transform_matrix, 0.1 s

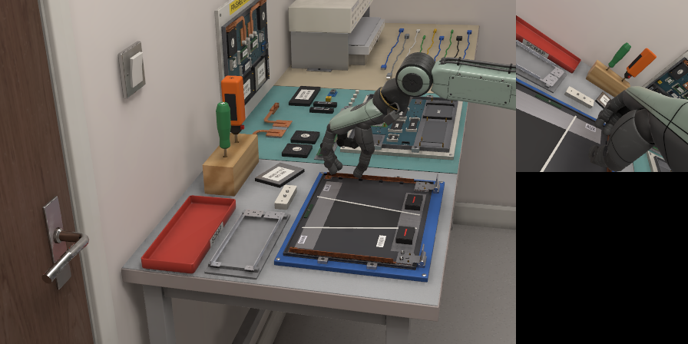R 515 -256 54, 5 -8 -100, 80 -60 8, 32, tips 19 31 149, 31 83 150, 8 80 150, -13 48 80. Base. Camera 883 1237 753, -11 -90 -42, -99 14 -5
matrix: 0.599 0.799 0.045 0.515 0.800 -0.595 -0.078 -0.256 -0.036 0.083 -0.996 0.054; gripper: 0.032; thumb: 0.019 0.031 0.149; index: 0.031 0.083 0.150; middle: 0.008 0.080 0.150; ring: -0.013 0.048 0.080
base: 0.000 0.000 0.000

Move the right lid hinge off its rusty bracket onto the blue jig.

matrix: 0.578 0.812 0.088 0.482 0.815 -0.580 0.000 -0.256 0.051 0.072 -0.996 0.056; gripper: 0.017; thumb: 0.019 0.038 0.149; index: 0.031 0.074 0.150; middle: 0.008 0.075 0.150
